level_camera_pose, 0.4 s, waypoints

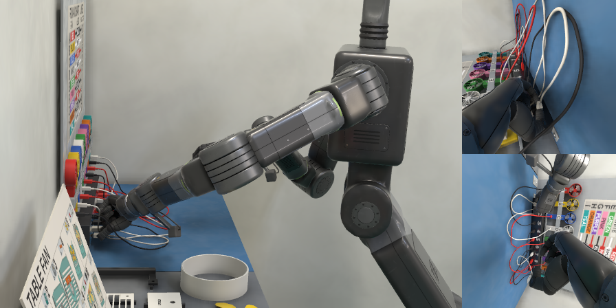R -56 471 1688, -47 64 60, -79 0 -62, 13, tips 17 27 107, 17 67 108, 6 43 75, -10 40 66, -21 39 59. L -284 578 1515, -76 65 -8, 7 -4 -100, 4, tips 18 -34 106, 19 -61 108, 7 -45 62, -10 -43 56, -22 -42 51. Base. Camera 601, 1 23 97, 100 -6 0
R486618672453564560421500438013t500500500i500500500m500500500r500500500l500500500 L429645629424565492507496400004t500500500i500500500m500500500r500500500l500500500 B500500500

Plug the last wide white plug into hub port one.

R486618672453565560421500438013t501499500i500501500r500500499 L427643628424564491512499401000t504477486i504522485m500499500
